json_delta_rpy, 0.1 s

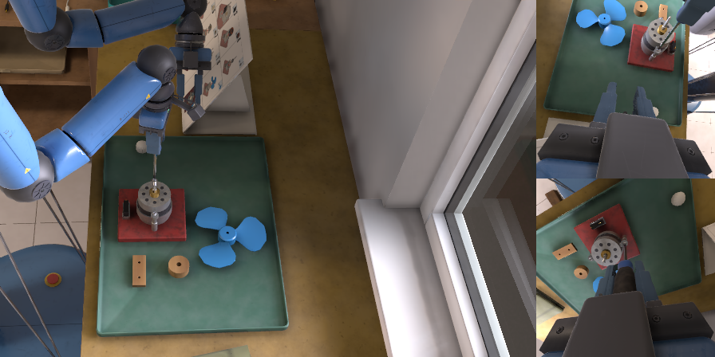R 372 48 213, 0 0 -100, 24 97 0, 28. L 450 196 188, 0 -67 -74, -100 0 0, 28. Base. Camera 353 -1001 1399, 16 62 -77, 99 -10 13

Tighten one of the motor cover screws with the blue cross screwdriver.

{"right": {"position": {"x": -0.2, "y": 0.4, "z": -0.3}, "rotation": {"roll": 0.0, "pitch": 0.0, "yaw": 12.4}, "grip": 0.00}}
